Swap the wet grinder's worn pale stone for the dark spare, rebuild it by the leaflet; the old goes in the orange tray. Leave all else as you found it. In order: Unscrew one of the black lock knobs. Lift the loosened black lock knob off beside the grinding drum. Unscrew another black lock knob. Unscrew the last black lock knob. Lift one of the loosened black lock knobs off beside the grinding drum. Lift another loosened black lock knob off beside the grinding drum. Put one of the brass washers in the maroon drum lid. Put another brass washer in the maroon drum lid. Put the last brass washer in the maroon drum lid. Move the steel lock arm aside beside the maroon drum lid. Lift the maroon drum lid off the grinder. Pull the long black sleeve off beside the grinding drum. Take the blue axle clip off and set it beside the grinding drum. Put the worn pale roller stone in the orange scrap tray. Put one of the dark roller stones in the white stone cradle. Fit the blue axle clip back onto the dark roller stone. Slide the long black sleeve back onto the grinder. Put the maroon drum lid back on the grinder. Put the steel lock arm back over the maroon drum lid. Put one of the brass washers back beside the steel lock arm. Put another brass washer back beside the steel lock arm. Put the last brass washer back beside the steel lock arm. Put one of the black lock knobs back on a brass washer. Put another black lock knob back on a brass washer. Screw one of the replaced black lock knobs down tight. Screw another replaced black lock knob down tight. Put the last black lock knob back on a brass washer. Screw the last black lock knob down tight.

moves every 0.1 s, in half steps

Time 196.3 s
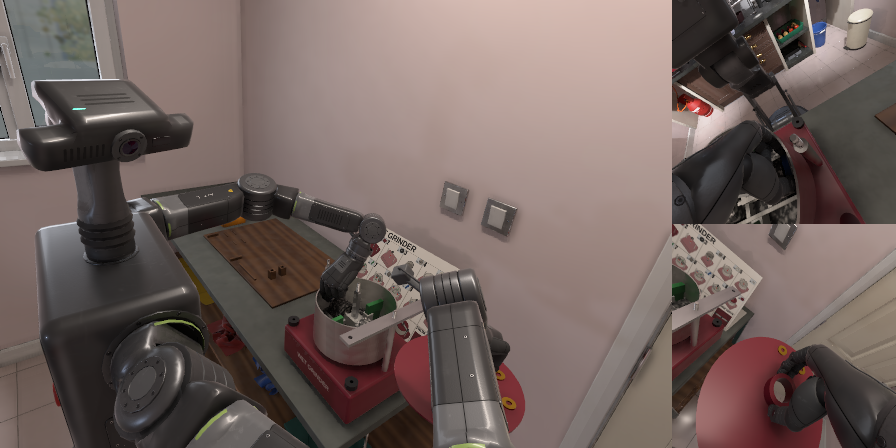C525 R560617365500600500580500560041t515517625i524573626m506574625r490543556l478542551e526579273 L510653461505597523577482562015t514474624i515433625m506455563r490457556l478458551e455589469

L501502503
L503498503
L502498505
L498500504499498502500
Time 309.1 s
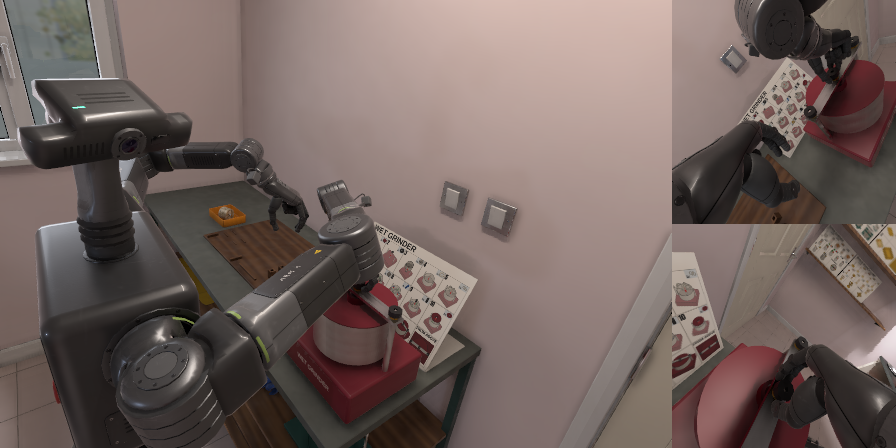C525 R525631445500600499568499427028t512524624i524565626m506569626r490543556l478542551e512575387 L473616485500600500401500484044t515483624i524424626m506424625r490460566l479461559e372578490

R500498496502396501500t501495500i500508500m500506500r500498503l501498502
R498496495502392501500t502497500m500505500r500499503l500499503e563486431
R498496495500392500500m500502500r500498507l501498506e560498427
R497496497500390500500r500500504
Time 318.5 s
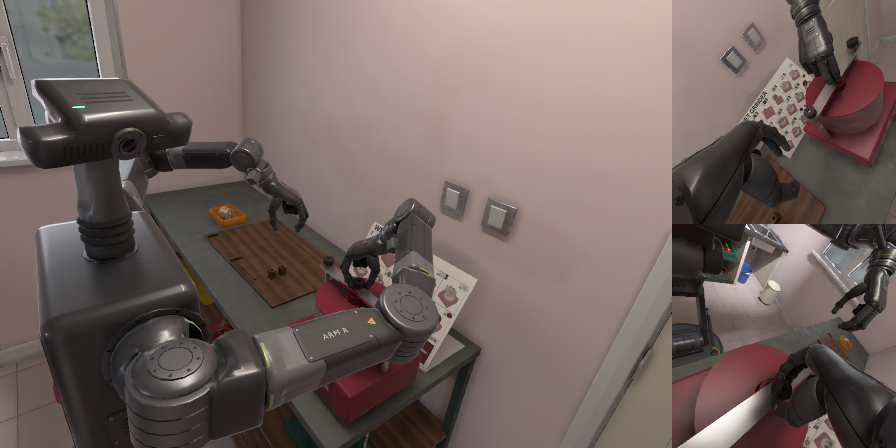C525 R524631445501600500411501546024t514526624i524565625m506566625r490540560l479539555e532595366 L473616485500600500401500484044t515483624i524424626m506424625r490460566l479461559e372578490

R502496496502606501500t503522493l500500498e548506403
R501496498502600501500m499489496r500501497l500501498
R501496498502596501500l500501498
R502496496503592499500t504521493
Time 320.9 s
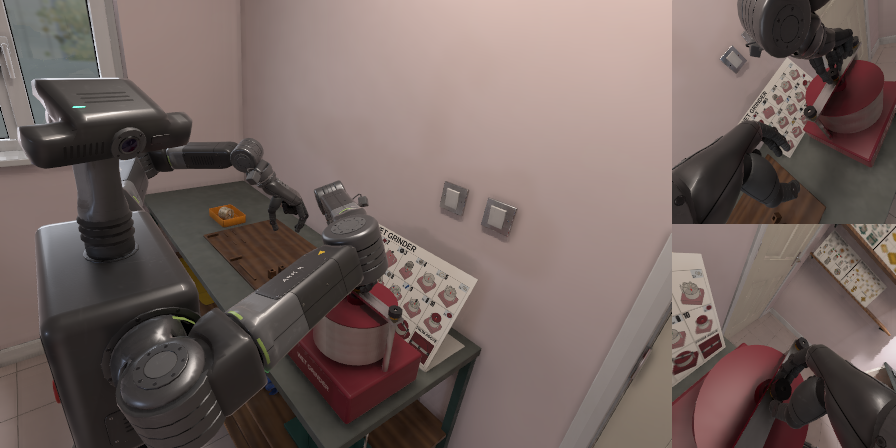C525 R524631445500600500578499437030t515523624i524568626m506568625r490543556l478541551e514575385 L473616485500600500401500484044t515483624i524424626m506424625r490460566l479461559e372578490

R500498496502394501500i500507500r500499502e564496438
R500498496502390501500t500498500r500498506l501498505
R500498496500392500500r500499504l501499504
R499496497500390500500r500497504l501498504
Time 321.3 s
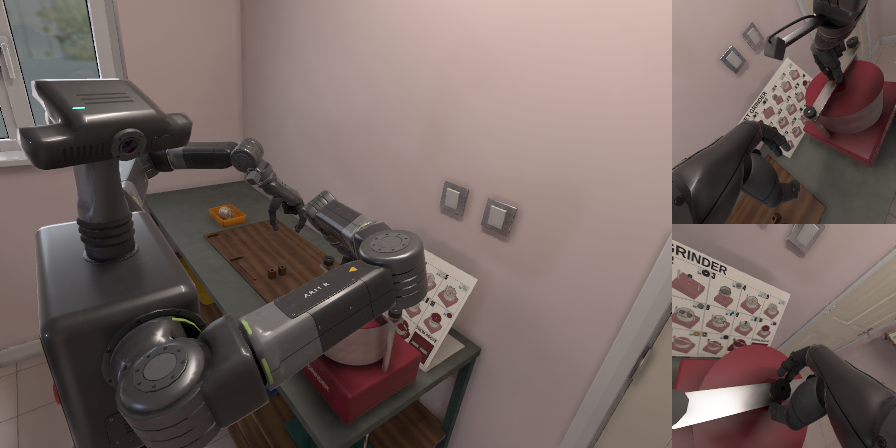C525 R524631445500600500599500515038t515520624i524574626m506573625r490541561l478539555e527573370 L474616485500600500401500484044t515483624i524424626m506424625r490460566l479461559e372578490

R498498499500390500500r500499505l500500504
R499498497500392500500i500499500
R500498496500392500500e540516417
R500500496499394502500l501500501
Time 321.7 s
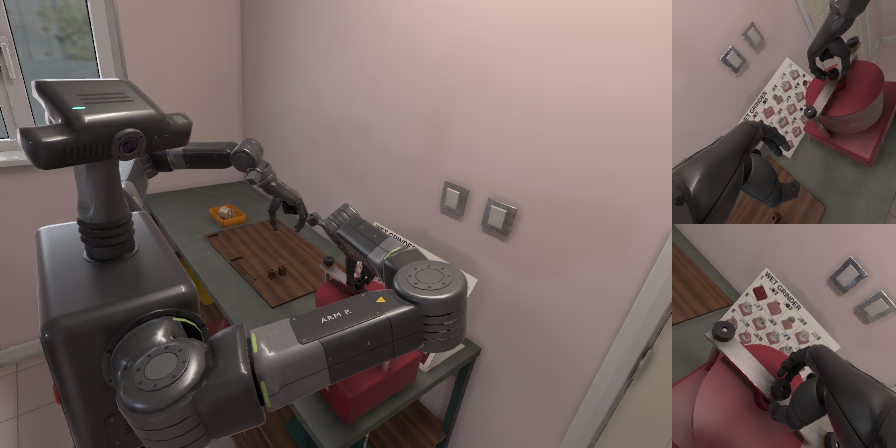C525 R524631445501600499556500583038t515520624i524573626m506573625r490540565l478539559e537575352 L473616485500600500401500484044t515483624i524424626m506424625r490460566l479461559e372578490

R502500496501404503500r500500501
R503498499501414503500
R501498498501418503500
R501498498501420503500
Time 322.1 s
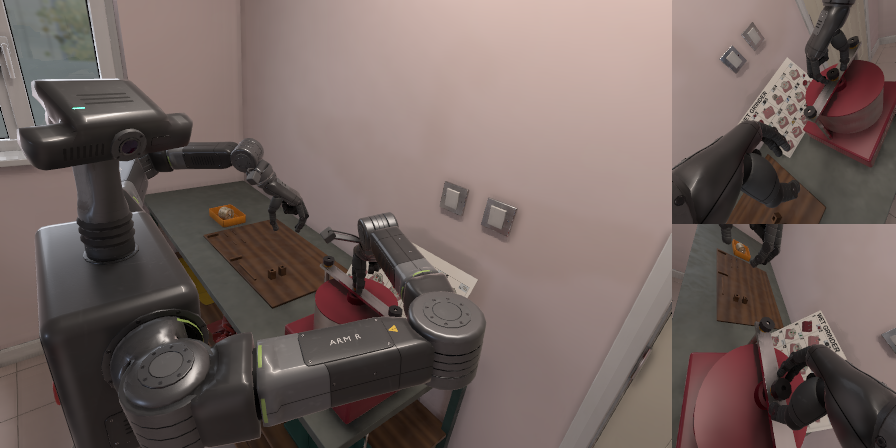C525 R524631445501600500501500600038t515520624i524573626m506573625r490540566l479539559e541582344 L473616485500600500401500484044t515483624i524424626m506424625r490460566l479461559e372578490

R501498498500420500500
R501498498500414500500e491570537
R499500497500406500500e479582561
R500502496500400500500t500505500i500494500m500496500
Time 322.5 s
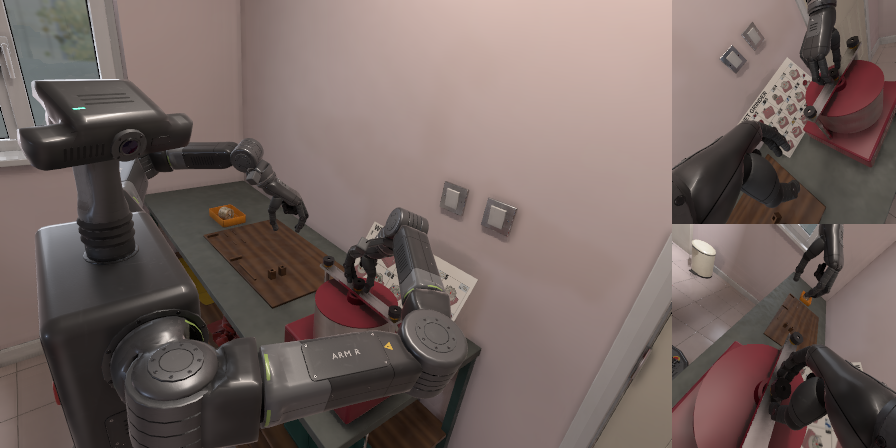C525 R524631445501600500432500574038t515520624i524573626m506573625r490540566l479539559e539596351 L473616485500600500401500484044t515483624i524424626m506424625r490460566l479461559e372578490

R499500497500394500500m500495500
R499498497498396499500t500505500i500494500
R499498497498402499500t500505500i500499500m500495500
R499498497499412497500t500504500m500495500e423456603
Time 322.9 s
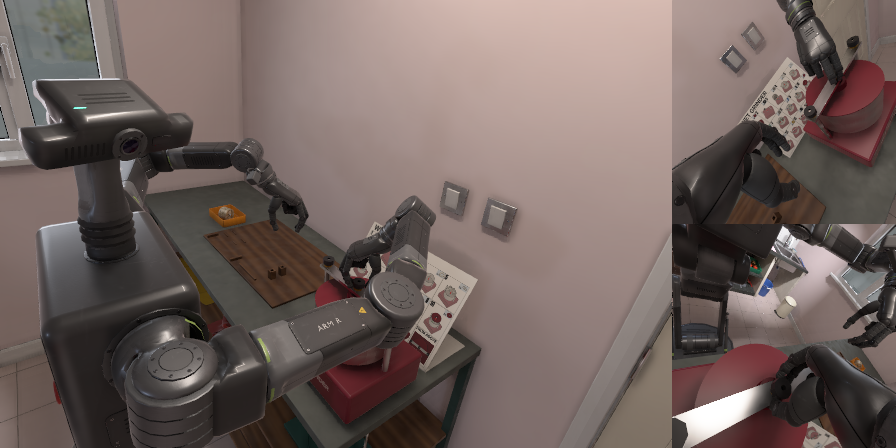C525 R524631445500600501401499516028t515525625i524568626m506568625r490540566l479539559e528595372 L473616485500600500401500484044t515483624i524424626m506424625r490460566l479461559e372578490

R498496495499440497500t500499500m500495500
R500494494499476497500t500502499i500497499m501500500
R500496494499494497500t500513497i499492498m500497498r500500499l500500499
Rt501522494i499489497m500494497r500500497l500500497
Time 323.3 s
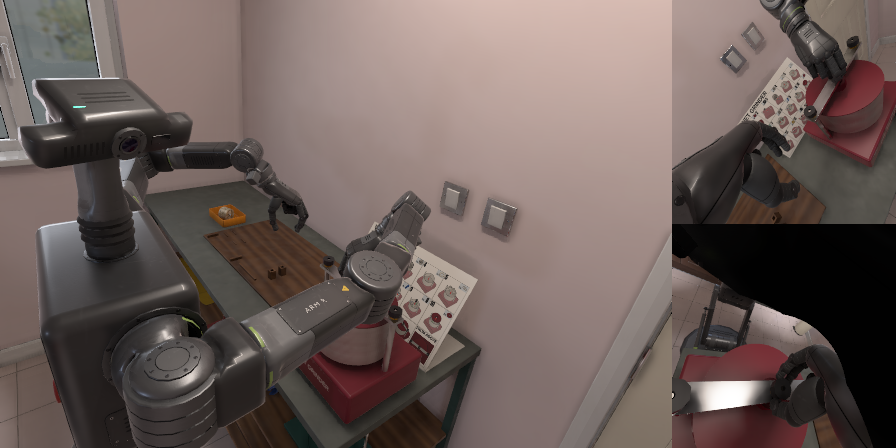C525 R524631445500600500401500489026t515525624i524567625m506565625r490540566l479539559e520590381 L473616485500600500401500484044t515483624i524424626m506424625r490460566l479461559e372578490

Rt501520495m500492497
R502496496501526498500t502517495r500500497e529498471
R500496496501562498500t502519494i498490497m500491496r500500497l501501498
R500496494500584500500t502521493i497488497m499490496l501501498
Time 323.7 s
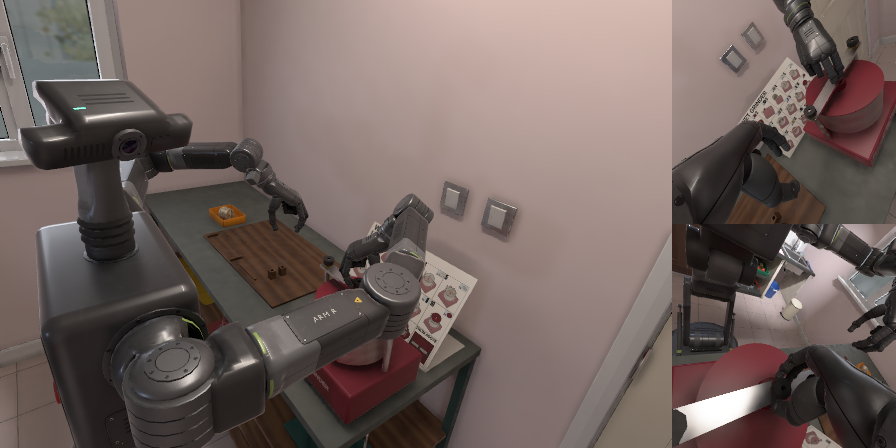C525 R524631445501600500402501518023t514527624i524566625m506565625r490540562l479540556e527591373 L473616485500600500401500484044t515483624i524424626m506424625r490460566l479461559e372578490

R500496494502596501500t503523493r500500497l501501498e565512399
R500496496502604501500r500501497l500500498
R500496496502606501500t504522493m500489496l500500498
R499496497502600501500
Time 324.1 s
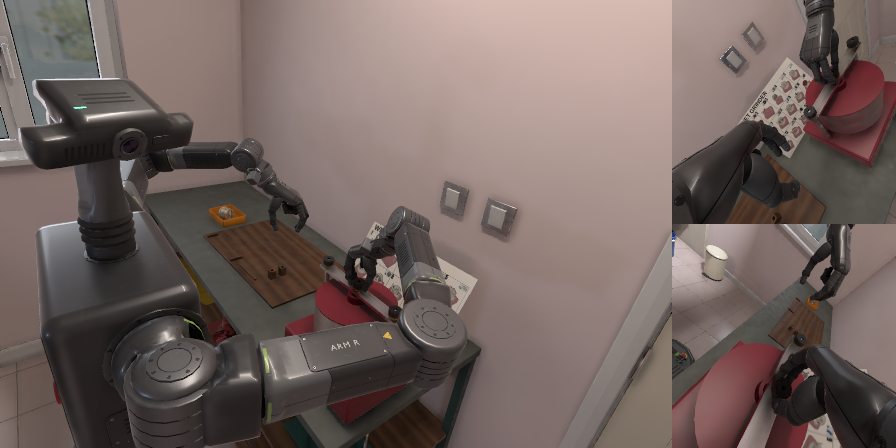C525 R524631445501600499442501581023t514528624i524566626m506565625r490541559l479540553e539593352 L473616485500600500401500484044t515483624i524424626m506424625r490460566l479461559e372578490

R499496497502592501500i498487496r500501498l500501498e517466442
R499496497503586499500
R499496497503584499500
R499496497503582499500t504522493r500501499l500501499e495446496
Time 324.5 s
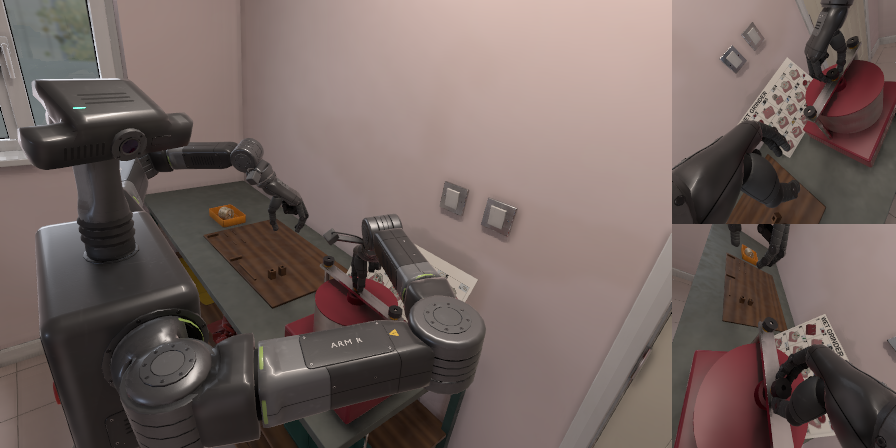C525 R524631445500600500503500600023t514528624i524566626m506565625r490541557l478541551e541584344 L473616485500600500401500484044t515483624i524424626m506424625r490460566l479461559e372578490

R499496497502580501500
R499496497500582500500
R499496497500592500500t504520494i498489497m500490496r499501499e478466549
R499496497501602498500t504522493i498488497
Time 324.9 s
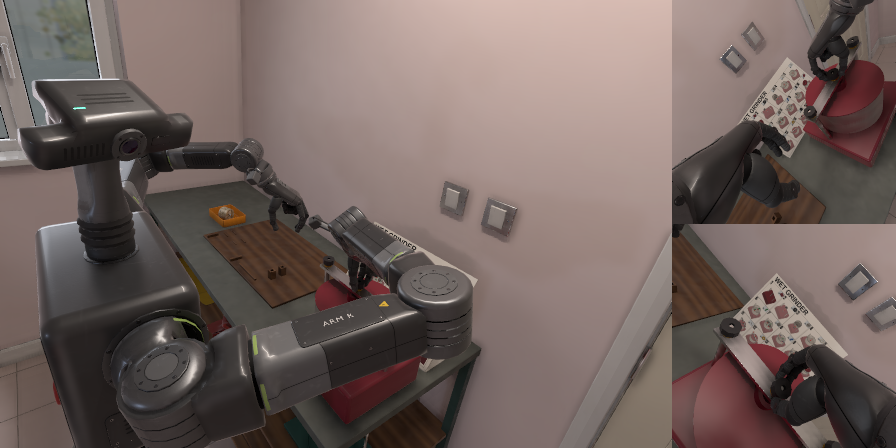C525 R524631445500600500564500577023t515528624i524566626m506565625r490542556l478542551e538576350 L473616485500600500401500484044t515483624i524424626m506424625r490460566l479461559e372578490

R499496497501608498500
R500496500501610498500t503522493i498487496e453488589
R501496498500612500500
R501496498500612500500e442506589
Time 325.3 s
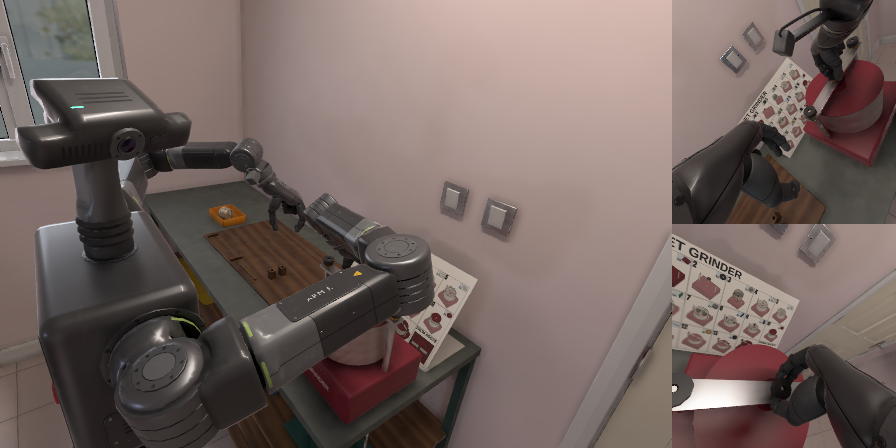C525 R524631445500600501600500505023t515527624i524566626m506565625r489543556l478542551e529573367 L473616485500600500401500484044t515483624i524424626m506424625r490460566l479461559e372578490

R501496498500612500500
R501496498498610499500
R501498498497610501500e430512571
R500496496500596500500t503515496i499493498m500493497e432490561
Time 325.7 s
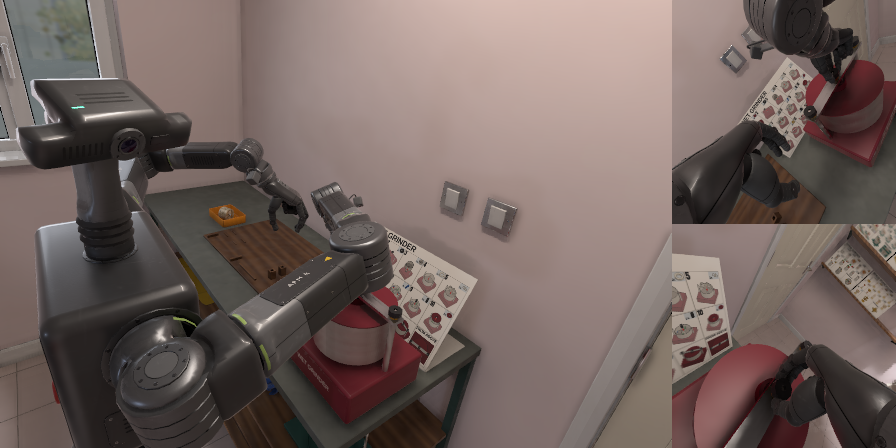C525 R524631445500600500579500438023t514527624i524565625m506565625r489543556l478542551e516577383 L473616485500600500401500484044t515483624i524424626m506424625r490460566l479461559e372578490

R499494497501558498500t501504500i500498500m500498500e453488535
R502496496500520500500t500499500i500501500m500501500
R502496496t501498500i500501500m500501500
R500498496499486502500t501498500i500502500m500502500
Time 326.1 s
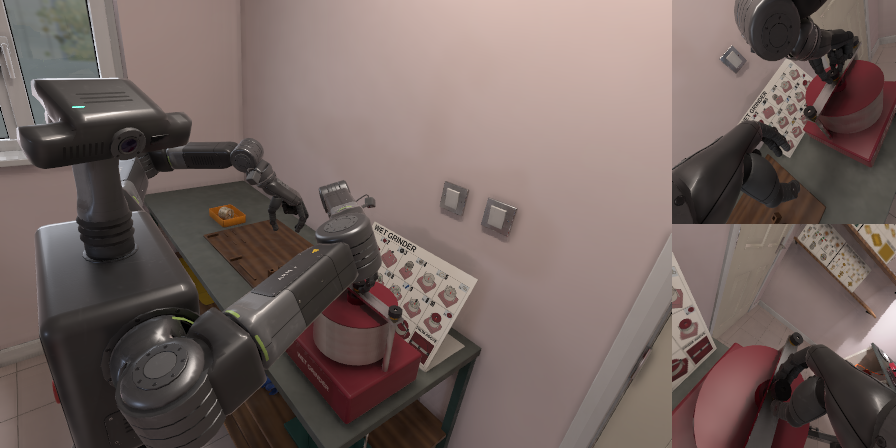C525 R524631445501600500561499421028t513524625i524567626m506567625r489543556l478542551e511575387 L473616485500600500401500484044t515483624i524424626m506424625r490460566l479461559e373578490

R499498497499444502500t501499500i500503500m500503500e535504473
R499498497500406500500t501495500i500506500m500506500r500499502l500499501
R500498496502392501500t501496500i499505500m500506500r501497503l501497503e563490437
R498498495500390500500m500504500r500498506l500499504
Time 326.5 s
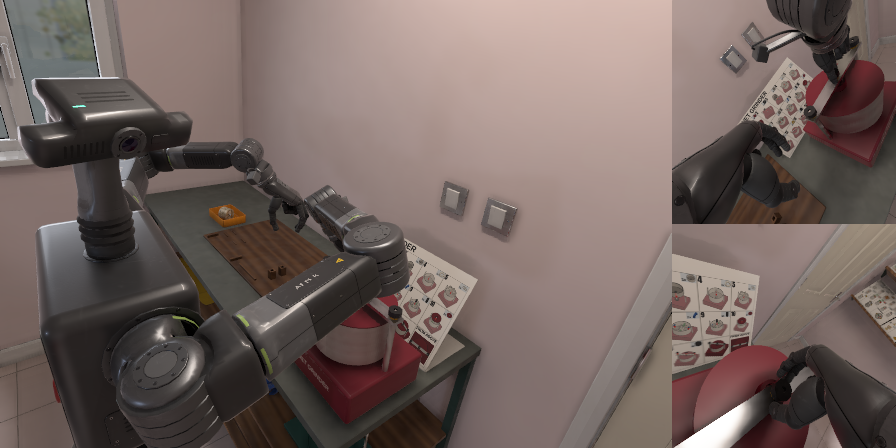C525 R524631445501600500598500478037t515520625i524572626m506573626r490541558l478540553e522574377 L473616485500600500401500484044t515483624i524424626m506424625r490460566l479461559e372578490

R498498495500390500500r500499504l501499503
R499496497500392500500r500500503l501499506
R499498497499390502500r500501504
R499500497499392502500t500501500
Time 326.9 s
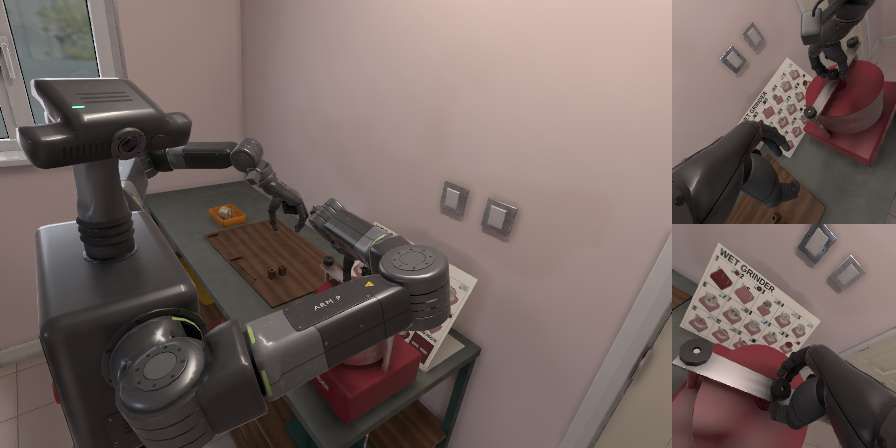C525 R524631445501600499582500557038t515520625i524573626m506573626r490541563l479539559e534574360 L473616485500600500401500484044t515483624i524424626m506424625r490460566l479461559e372578490

R499500497500392500500r500500502
R499498497502396501500r500500502e529524434
R500498496501408503500
R501498498501416503500r500500501
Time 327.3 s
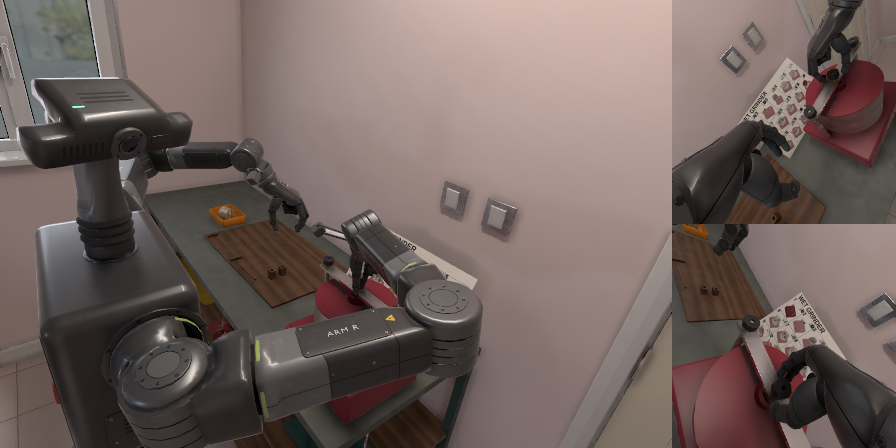C525 R524631444501600500521500598037t515521625i524573626m506573626r490541566l479539559e540579345 L473616485500600500401500484044t515483624i524424626m506424625r490460566l479461559e372578490

R501500498499420502500
R501498498499418502500
R501498498502418501500e499554517
R501498498500412500500e489578543
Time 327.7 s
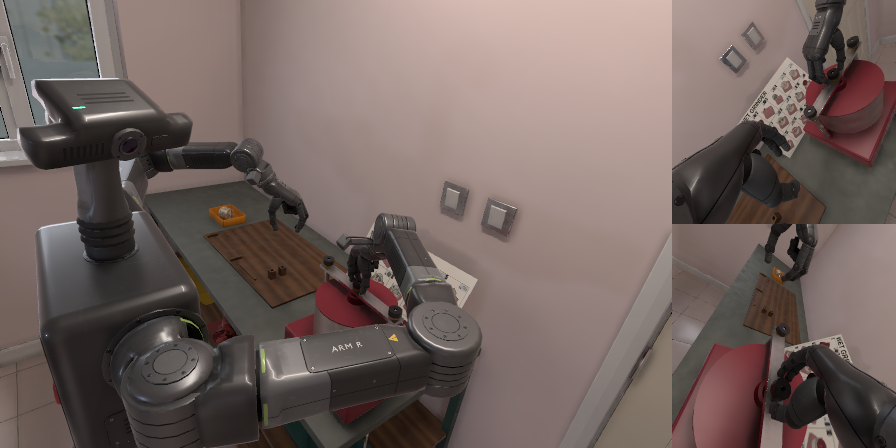C525 R524631445501600500468500595037t515521625i524573626m506573626r490541566l479539559e541588345 L473616485500600500401500484044t515483624i524424626m506424625r490460566l479461559e372578490

R499500497500404500500e476576568
R499500497500398500500t500506500i500494500m500495500
R499500497498392499500
R499498497498396499500t500506500i500494500m500495500
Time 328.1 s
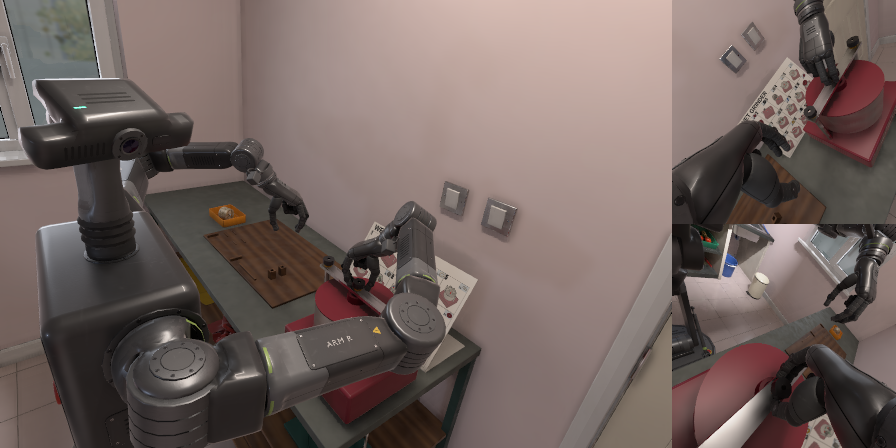C525 R524631445500600500412500547030t515525625i524569626m506570626r490541566l479539559e534597362 L474616485500600500401500484044t515483624i524424626m506424625r490460566l479461559e372578490

R499498497500404500500t500505500i500493500m500494500
R500496496501416498500t500500499i500498500m500495500
R500496496499446497500i500499499m500497499
Rt500511497i499494498m500497498
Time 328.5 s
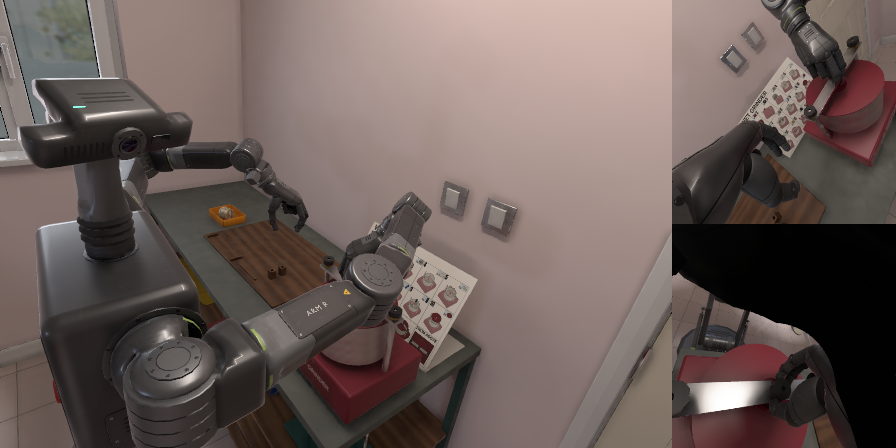C525 R524631445499600501401499489027t516524624i524567626m506565626r490541566l479539559e521592381 L473616485500600500401500484044t515483624i524424626m506424625r490460566l479461559e372578490

Rt500520495i499490497m500495497r500500497l500500498
R500496494499504497500t500520495m500494498l501500497
R500496496499532497500m500493497r500500497e534502460
R500496496501566498500t502519495i498490497m500492497r500500497l501501497
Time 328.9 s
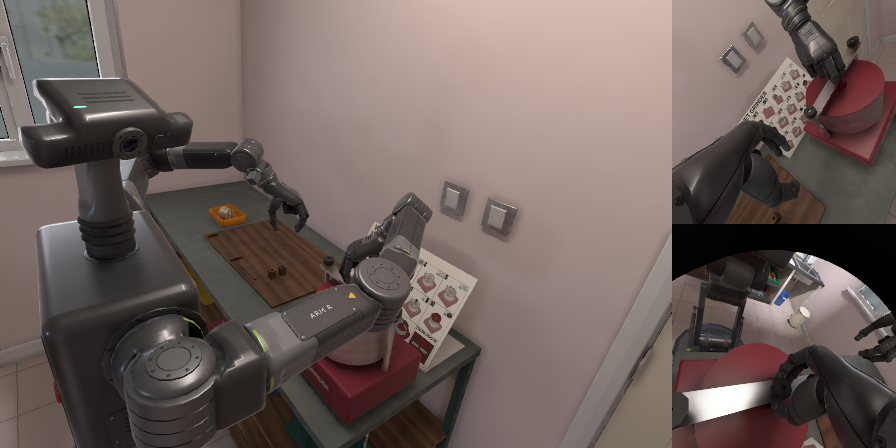C525 R524631445501600500400501506023t514527624i525566626m506566625r490540563l479539557e523592378 L473616485500600500401500484044t515483624i524424626m506424625r490460566l479461559e372578490

R500496494502586501500t503521494i498488497m500491497r500500497
R500496496502600501500t504523493i497487496m500490496l500500498
R499496497502604501500r500500497l500500498
R499496497502604501500t505523493m500489496l500500498e540498408
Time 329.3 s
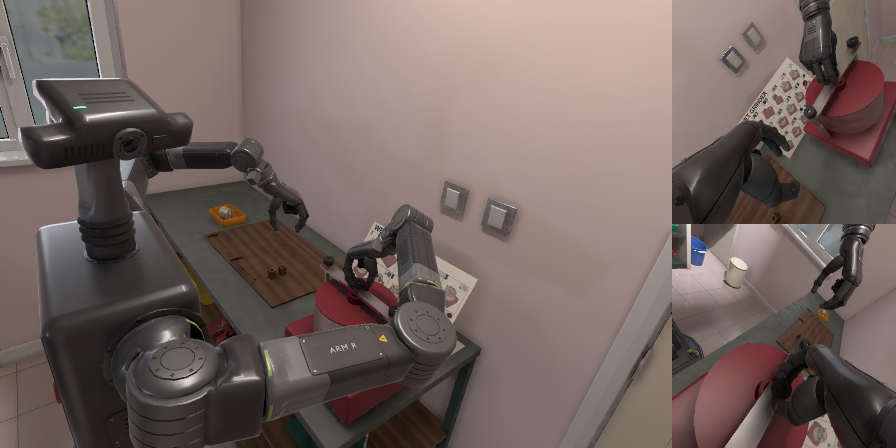C525 R524631445501600499430501572023t513528624i524566626m506566625r490540559l479539554e537597357 L474616485500600500401500484044t515483624i524424626m506424625r490460566l479461559e372578490

R499496497502598501500t506523492r500501497l500501498
R499496497503592499500
R499496497503588499500
R499496497502586501500r500501499l500501499e504454480
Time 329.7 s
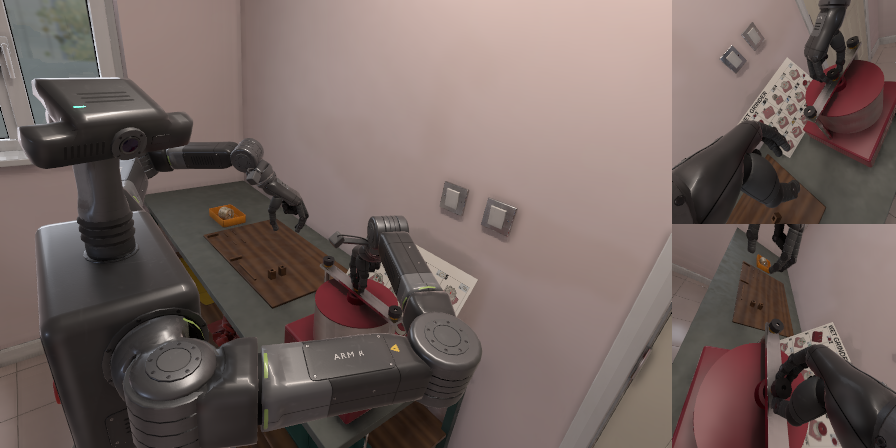C525 R524631445500600500491501600023t514528624i524566626m506566625r490541557l479540552e541592345 L473616485500600500401500484044t515483624i524424626m506424625r490460566l479461559e372578490

R499496497502584501500
R499496497501582498500
R499496497501590498500t505523493r499501499l500501499
R498496499501600498500e478474558
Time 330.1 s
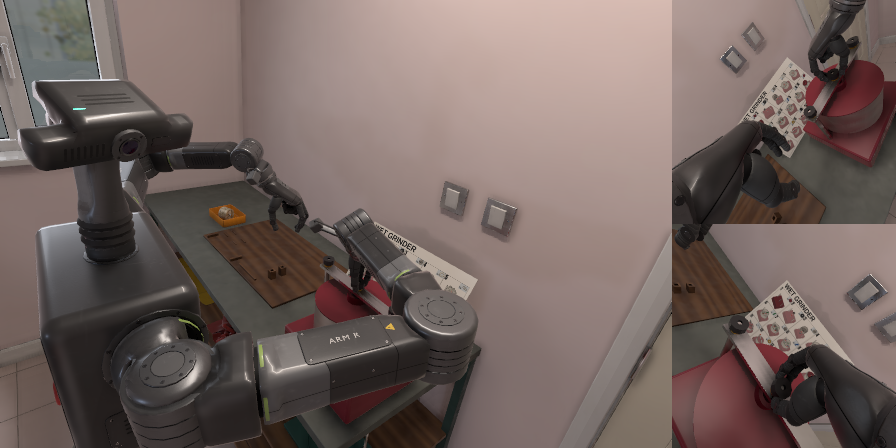C525 R524631444500600500554500584023t515528624i524566626m506566625r490542556l478542551e540585348 L473616485500600500401500484044t515483624i524424626m506424625r490460566l479461559e372578490

R498496499501606498500
R498496499501610498500e458478587
R500496500501610498500
R501496498498610499500e444490589
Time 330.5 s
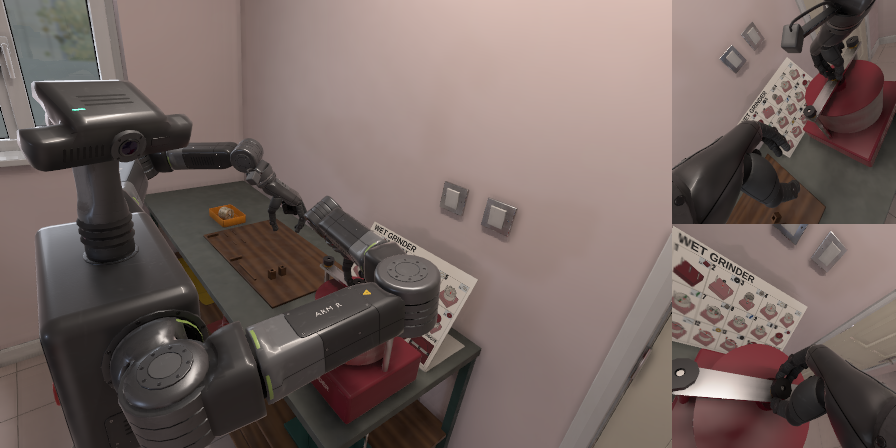C525 R524631445500600500598500518023t515527624i524566625m506565625r490543556l478542551e532581365 L473616485500600500401500484044t515483624i524424626m506424625r490460566l479461559e372578490

R501496498498610499500e433464585
R501496498501612498500
R501496498501612498500e431498573
R502496496498610499500m500491496e424490570
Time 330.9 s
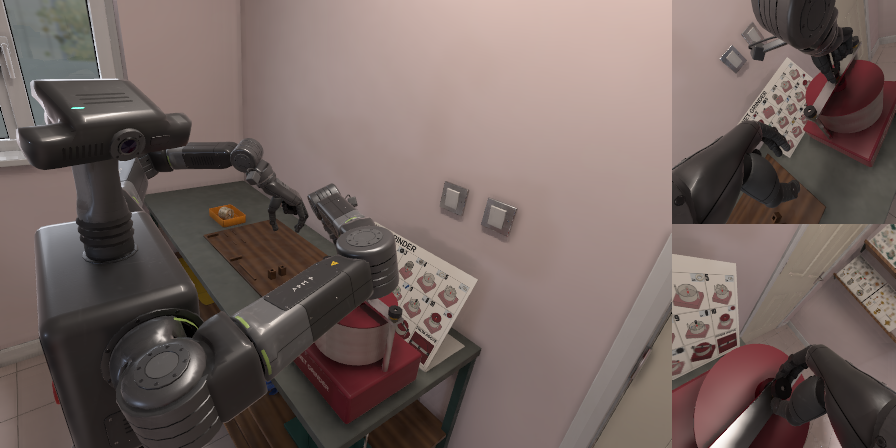C525 R524632445500600501586500448023t514527624i524565625m506565625r490543556l478542551e519578381 L473616485500600500401500484044t515483624i524424626m506424625r490460566l479461559e372578490

R501496498498582499500t503511497i499494498m500496498e434482551
R501494498501538498500t501500500i500501500m499500500
Rt501499500m500501500
R500494494500502500500t502498500i500502500
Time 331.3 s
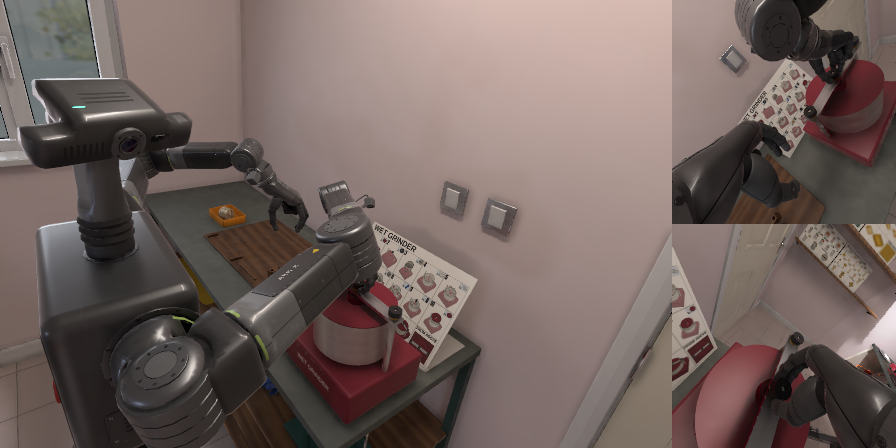C525 R524631445501600500560500420027t513525625i524567626m506567625r490543556l478542551e511575387 L473616485500600500401500484044t515483624i524424626m506424625r490460566l479461559e373578490

R500496496t501498500i500502500m500501500
Rt501498500i500504500m500503500
Rt501492500i500508500m500509500r500498503l500499501
Rt501493500i500508500r500498506l501498505
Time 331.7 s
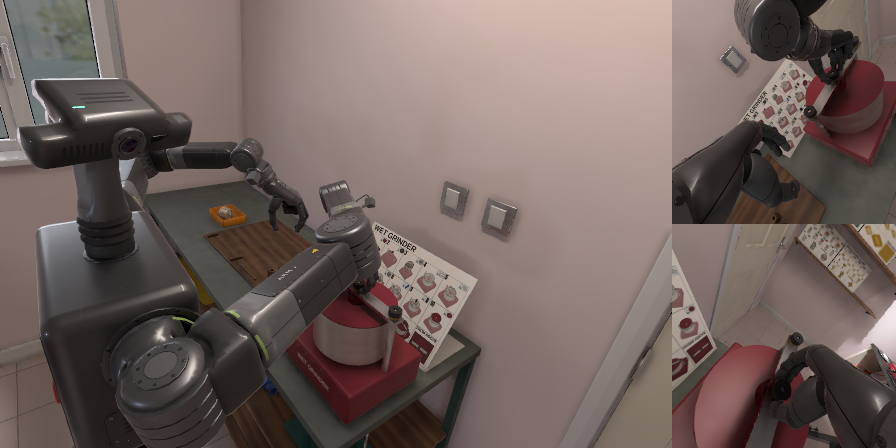C525 R524631445501600500560499420038t514520625i524573626m506572625r490541557l478541551e511576387 L473616485500600500401500484044t515483624i524424626m506424625r490460566l479461559e372578490

Rr500498506l500498504
Rt500499500r500500503l501498506 Lt500502500i500499500m500498500
R500482496m500501500r500500502e493486501 Lt500507500i500493500m500493500
R500464496m500501500r500500502l501500504e489470495 Lt500513500i500487500m500487500
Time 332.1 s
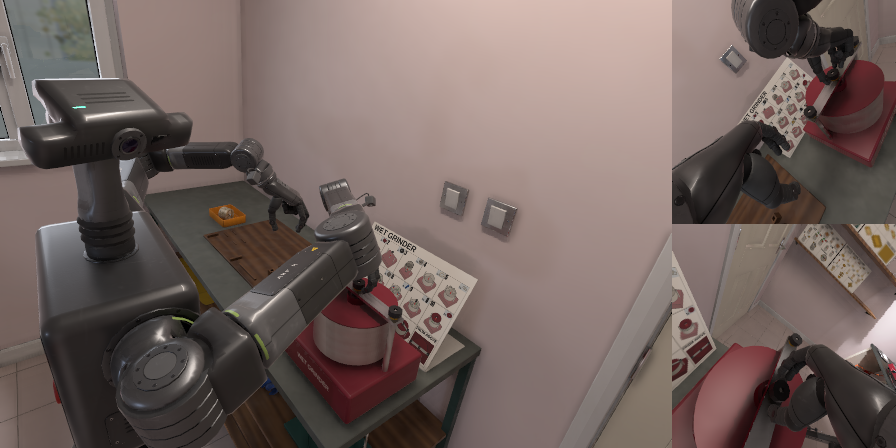C525 R524629445501600500560499420044t515517625i524577626m506576625r490540563l479539558e510574387 L474616485500600500401500484052t515486624i524420626m506420625r490460566l479461559e372578490

R507458477500480500500t500494500i499506500m500506500e521464470 Lt500517500i500483500m500484500
R517462453500454500500t500488500i499511500m500512500r500500502e561466434 Lt500518500i500483500m500482500
R530470432502436501500t500484500i500516500m500516500r500500502e578456404 Lt500518499i499487500m500482500
R537480420500424500500t500482500i500517500m500518500e575452386 Li499491499
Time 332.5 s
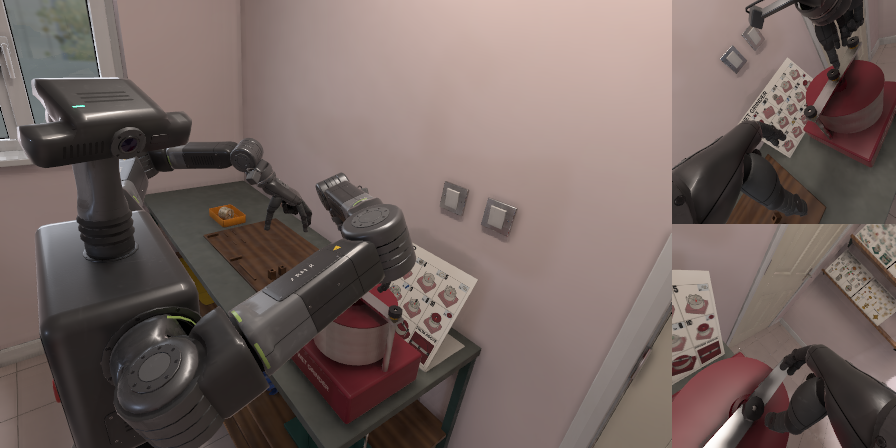C525 R529622434501600501585500448071t515504625i524590626m506590626r490540565l479539559e521565374 L473616485500600500401500484095t515508624i524399626m506397625r490460566l479461559e372578490

R537488416498420499500t500482499i500514500m500518500e569464375 Li500494499
R535488415497416501500t501487498i500510500m500514500r500500501e563478362
R533488414499414502500i500508498e554490347
R533490414500414500500t500497499e543506336
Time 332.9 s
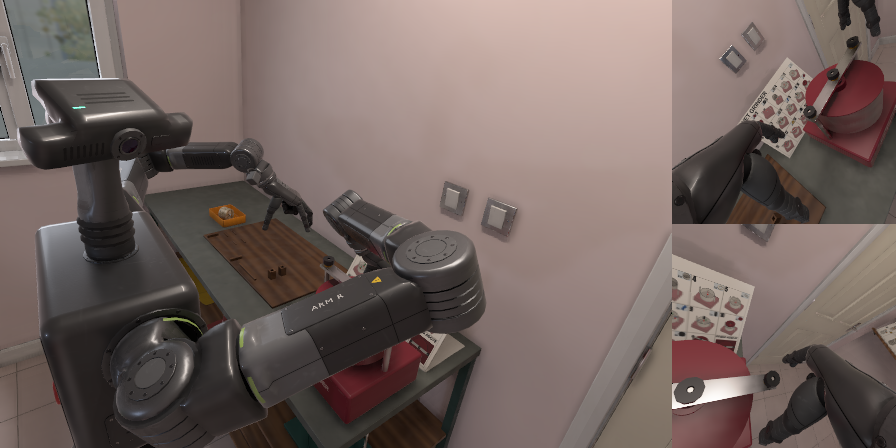C525 R537620416500600500600499509096t515489623i524602625m506606626r490540566l479539560e535560343 L473616485500600500401500484096t515512623i524395624m506394625r490460566l479461559e372578490

R536488413500414500500i500503499e530522331 Li500499500
R537488414497414501500e514534329
R537488416500416500500
R535490419500420500500
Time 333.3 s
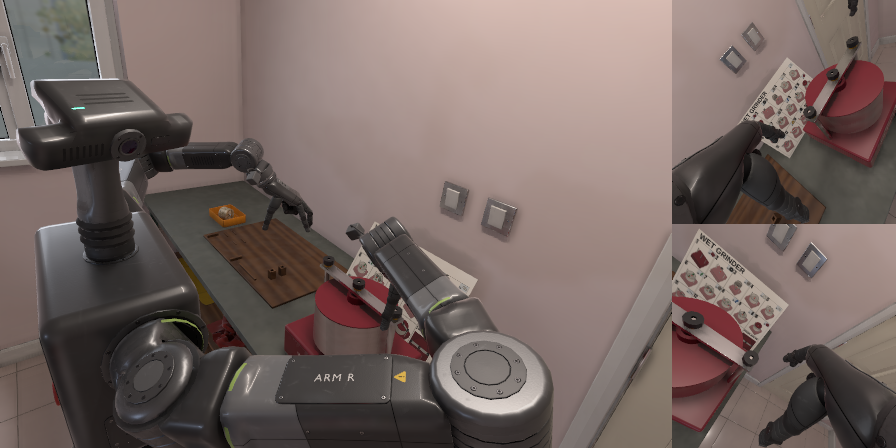C525 R544618400500600500579500561096t515488623i524605625m506607626r490540566l479539560e539567307 L474616485500600500401500484096t515512623i524395625m506394625r490460566l479461559e372578490

R533488425500426500500
R529490434500434500500
R522492453500452500500
R509496478500476500500
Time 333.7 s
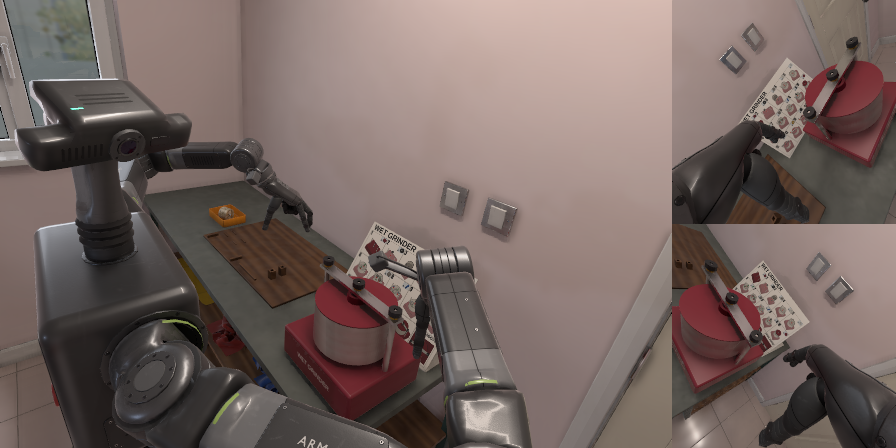C525 R551616386500600501540499591096t515488623i524605624m506607626r490540566l479539560e534576286 L473616484500600500401500484096t515512623i524395625m506394625r490460566l479461559e372578490

hold
hold
hold
hold
hold
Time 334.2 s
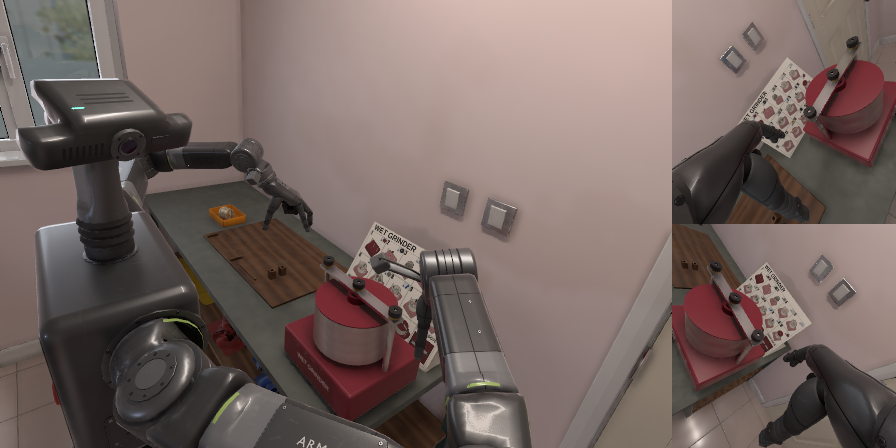C525 R551616386500600501539499592096t515488623i524605624m506607626r490540566l479539560e534577286 L473616485500600500401500484096t515512623i524395625m506394625r490460566l479461559e372578490

R500498500 L498498499
R499498502
hold
hold
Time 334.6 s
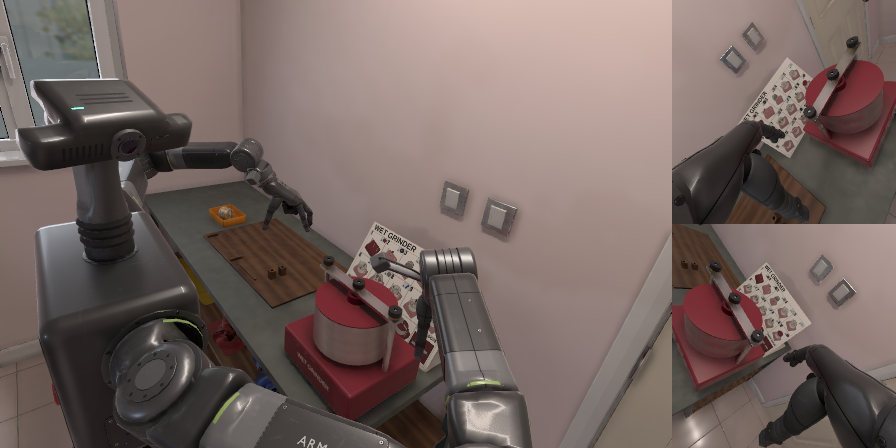C525 R551616386500600501539499592096t515488623i524605624m506607626r490540566l479539560e534577286 L473616485500600500401500484096t515512623i524395625m506394625r490460566l479461559e372578490

hold
hold
hold
hold
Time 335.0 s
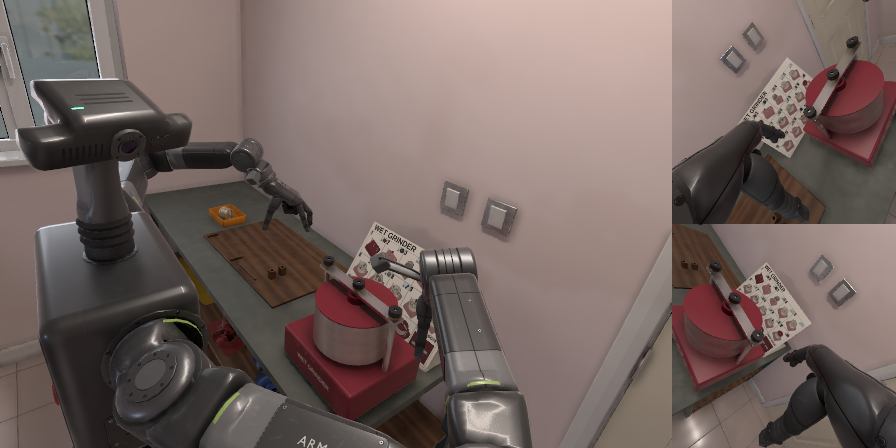C525 R551616386500600501539499592096t515488623i524605624m506607626r490540566l479539560e534577286 L473616485500600500401500484096t515512623i524395625m506394625r490460566l479461559e372578490

hold
hold
hold
hold
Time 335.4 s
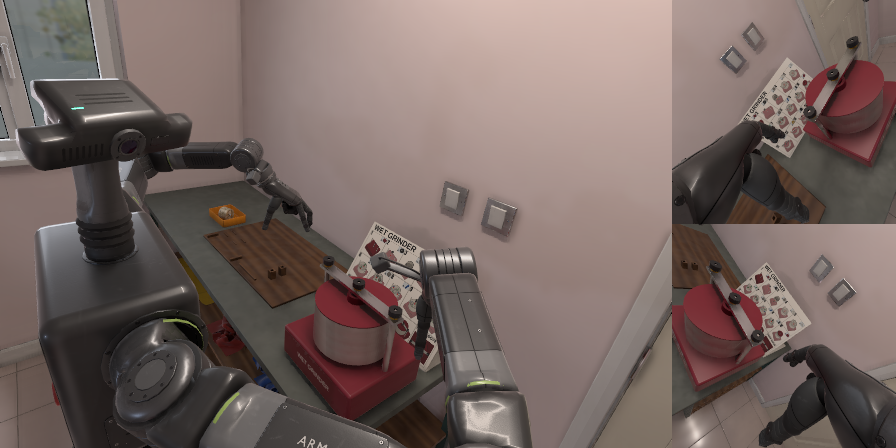C525 R551616386500600501539499592096t515488623i524605624m506607626r490540566l479539560e534577286 L473616485500600500401500484096t515512623i524395625m506394625r490460566l479461559e372578490

done
